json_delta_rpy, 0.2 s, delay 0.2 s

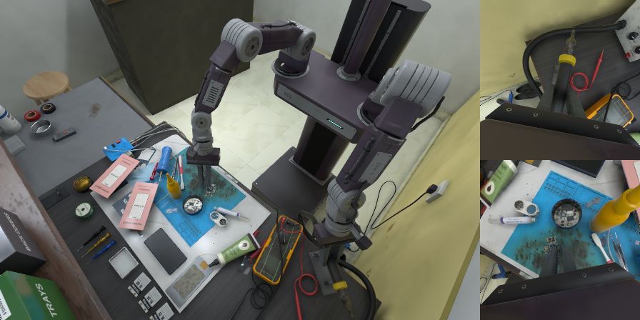R 574 -141 39, 28 25 -93, 66 -75 0, 13. L 499 337 85, 21 31 -93, 83 -56 0, 28. Camera 805 249 837, -41 -38 -83, -70 72 2

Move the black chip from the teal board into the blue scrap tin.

{"left": {"grip": 0.00}}
